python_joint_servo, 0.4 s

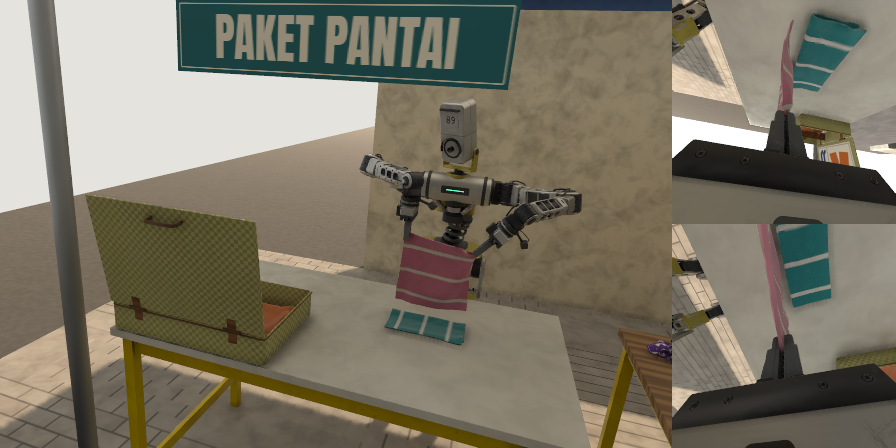R joints 111 23 -106 76 111 -88 -41, 516 -118 296, 0 0 -100, 100 0 0, 4. L joints 101 46 -102 83 -47 65 -62, 514 132 278, 1 -64 -76, 100 1 0, 3. Torso joints 455. Base. Camera 2150 150 808, -91 -30 -28, -33 94 6
right.servo_j([1.945, 0.409, -1.850, 1.319, 1.932, -1.544, -0.719])
right.gripper.move(0.004)
left.servo_j([1.766, 0.794, -1.773, 1.446, -0.824, 1.137, -1.082])
left.gripper.move(0.003)
torso.move(0.455)
base.move(0.000, 0.000, 0.000)

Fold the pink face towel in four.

right.servo_j([1.918, 0.444, -1.869, 1.415, 1.900, -1.483, -0.667])
right.gripper.move(0.006)
left.servo_j([1.723, 0.830, -1.786, 1.515, -0.857, 1.075, -1.084])
left.gripper.move(0.002)
